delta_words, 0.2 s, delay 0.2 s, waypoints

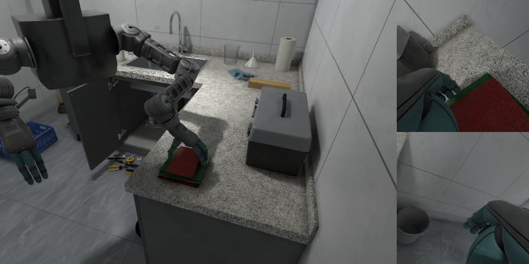R -436 462 495, 1 100 0, 67 -1 -74, 96, tips 15 -12 123, 21 106 124, 4 107 126, -13 107 122. L -27 582 672, 0 100 -1, -96 1 28, 96, tips 15 18 120, 21 -113 120, 4 -112 122, -13 -112 118. Base. Camera 632, 2 57 82, 100 -3 0

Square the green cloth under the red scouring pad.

R right 0 close 1t500500500i500500500m500501500r500500500 L right 0 tipaway 0t500500500i500502501m500500500r500500500 B500500500
